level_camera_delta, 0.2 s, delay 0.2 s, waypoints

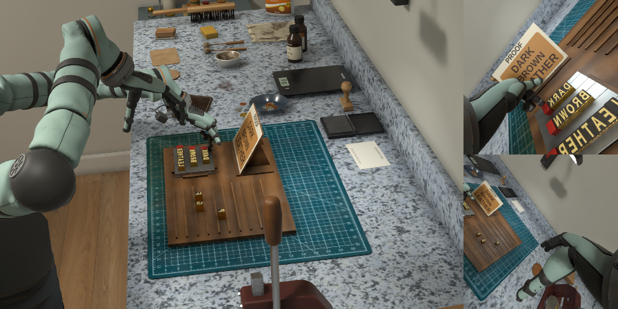R -182 626 1248, 0 100 0, 96 0 27, 81, tips 13 -10 103, 18 89 104, 3 90 105. L -125 912 1667, -1 100 0, -100 -1 -10, 0, tips 41 -74 76, 12 -52 107, 5 -37 63. Base. Camera 952, -3 49 87, 100 6 0

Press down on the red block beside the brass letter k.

R500500500500500500500 L499507502t486537491i497510497m500500500 B500501500
